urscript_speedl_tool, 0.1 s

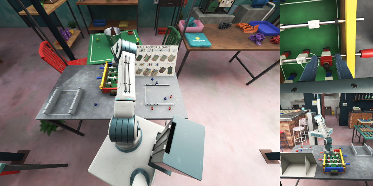R -196 722 756, 0 100 0, 100 0 2, 35. Base. Head -67 56. Camera 811, 0 83 56, 100 0 0

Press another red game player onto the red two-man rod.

speedl(in_tool([-0.004, 0.001, -0.077, 0.00, 0.00, 0.00]), a=5)
rq_move(173)
set_base([0.000, 0.000, 0.00])
set_head([0.00, 0.00])
